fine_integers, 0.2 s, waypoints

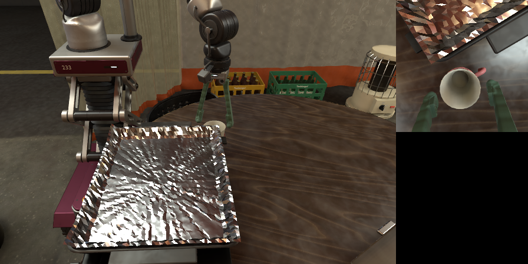R 457 472 113, 4 -1 -100, -31 -95 0, 77. Camera 1126 408 540, -82 2 -57, 2 100 0
45741,47240,11254,30974,-4908,635,7667

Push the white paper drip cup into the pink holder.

45627,47380,18140,30964,-4892,654,8067
